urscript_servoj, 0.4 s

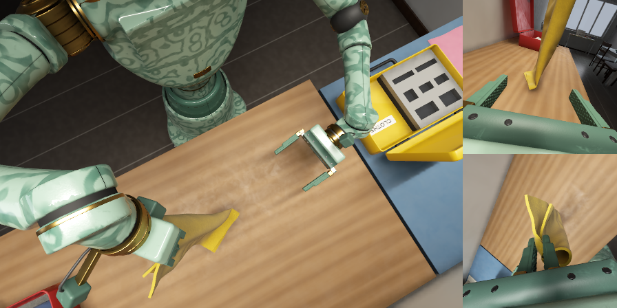R joints 125 47 -93 96 131 -112 -46, 543 -254 421, 36 0 -93, -70 -66 -27, 12. L joints 53 35 -55 80 147 -61 114, 541 60 182, 8 -98 -20, -100 -9 0, 110. Torso joints 322. Base. Camera 545 -128 874, -17 10 -98, 51 86 -1
servoj([2.1883, 0.8227, -1.6181, 1.6731, 2.2939, -1.9591, -0.8061]) # right
rq_move(228) # right
servoj([0.9267, 0.6179, -0.9549, 1.3993, 2.5693, -1.0596, 1.9927]) # left
rq_move(0) # left
set_torso([0.322])
set_base([0.000, 0.000, 0.0000])

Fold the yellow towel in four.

servoj([2.2335, 0.8609, -1.6353, 1.6984, 2.2951, -1.9423, -0.6511]) # right
rq_move(240) # right
servoj([0.9267, 0.6185, -0.9552, 1.3998, 2.5695, -1.0596, 1.9937]) # left
